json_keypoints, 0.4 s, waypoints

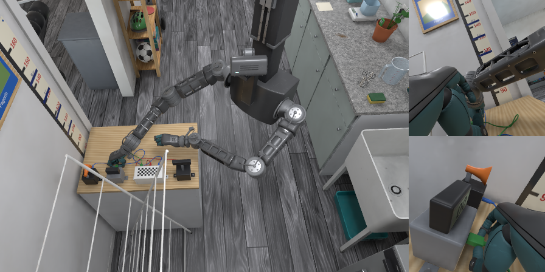R 777 -397 24, 25 14 -96, 68 -73 8, 5, tips 16 34 105, 18 63 108, 7 44 63, -10 43 55. L 532 -273 158, 34 -64 -69, -59 42 -69, 11, tips 17 -28 106, 17 -66 108, 6 -43 74, -10 -40 66. Base. Camera 975 535 1524, -39 -39 -83, -68 73 -2
{"right": {"points": [746.3, -413.2, 139.3, 768.5, -388.0, 23.5, 785.1, -405.9, 25.4], "thumb": [15.8, 34.3, 104.6], "index": [17.8, 63.1, 108.5], "middle": [6.7, 44.5, 63.1], "ring": [-9.9, 43.2, 55.3]}, "left": {"points": [491.4, -196.0, 240.6, 523.2, -266.5, 147.5, 541.6, -279.8, 169.1], "thumb": [17.0, -28.3, 106.3], "index": [17.4, -65.9, 107.6], "middle": [6.4, -43.2, 74.2], "ring": [-10.0, -40.1, 65.7]}, "base": [0.0, 0.0, 0.000]}

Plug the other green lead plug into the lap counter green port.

{"right": {"points": [739.5, -419.0, 160.3, 756.9, -389.4, 43.9, 781.6, -415.7, 46.5], "thumb": [16.7, 25.5, 105.5], "index": [17.3, 68.0, 107.7], "middle": [6.7, 44.0, 70.3], "ring": [-9.9, 39.5, 63.3]}, "left": {"points": [492.3, -196.3, 241.5, 523.6, -266.2, 147.7, 542.2, -279.6, 169.2], "thumb": [17.0, -28.2, 106.3], "index": [17.9, -66.8, 108.0], "middle": [6.4, -43.3, 73.4], "ring": [-10.1, -40.1, 65.8]}, "base": [-0.1, 0.0, 0.000]}
